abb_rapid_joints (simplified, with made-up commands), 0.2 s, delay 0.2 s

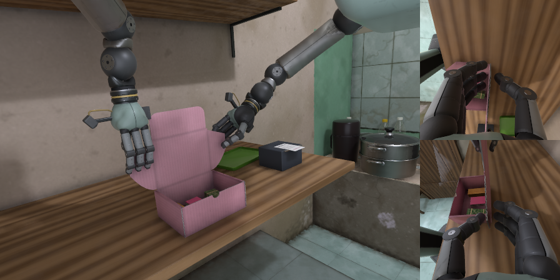R joints 67 62 -103 100 -17 24 139, 503 -153 149, 16 82 -55, 98 -19 -1, 14, tips 0 -18 145, 23 15 146, 0 14 147, -23 15 146. L joints 97 19 -121 87 -63 8 -34, 557 113 157, -1 1 -100, 98 -21 -1, 13, tips 0 17 145, 23 -14 147, 0 -14 147, -23 -14 147. Torso joints 895. Base. Camera 31 426 332, 65 -73 -22, -76 -65 -9
T_ROB_R: MoveAbsJ [66.6,62.5,-103.2,100.3,-17.1,24.1,138.9], v10, fine, tool0;
T_ROB_R: g_MoveTo 13.9;
T_ROB_R: Set_thumb [0.0,-17.7,144.7];
T_ROB_R: Set_index [23.0,15.4,146.2];
T_ROB_R: Set_middle [0.0,13.9,146.7];
T_ROB_R: Set_ring [-23.0,15.3,146.3];
T_ROB_L: MoveAbsJ [97.1,18.6,-120.5,86.9,-62.5,8.5,-33.8], v10, fine, tool0;
T_ROB_L: g_MoveTo 13.0;
T_ROB_L: Set_thumb [0.0,17.1,144.7];
T_ROB_L: Set_index [23.0,-13.6,146.7];
T_ROB_L: Set_middle [0.0,-13.6,146.7];
T_ROB_L: Set_ring [-23.0,-13.6,146.7];
Set_torso [894.5];
Set_base [0.0,0.0,0.0];

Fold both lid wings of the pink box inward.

T_ROB_R: MoveAbsJ [65.6,63.0,-102.8,101.3,-16.0,22.4,139.7], v20, fine, tool0;
T_ROB_R: g_MoveTo 0.9;
T_ROB_R: Set_thumb [0.0,-11.6,144.7];
T_ROB_R: Set_index [23.0,9.1,146.3];
T_ROB_R: Set_middle [0.0,6.1,146.8];
T_ROB_R: Set_ring [-23.0,9.0,146.3];
T_ROB_L: MoveAbsJ [96.9,18.9,-120.3,87.4,-62.5,7.7,-32.4], v10, fine, tool0;
T_ROB_L: g_MoveTo 0.0;
T_ROB_L: Set_thumb [0.0,11.0,144.7];
T_ROB_L: Set_index [23.0,-5.8,146.7];
T_ROB_L: Set_middle [0.0,-5.8,146.7];
T_ROB_L: Set_ring [-23.0,-5.8,146.7];
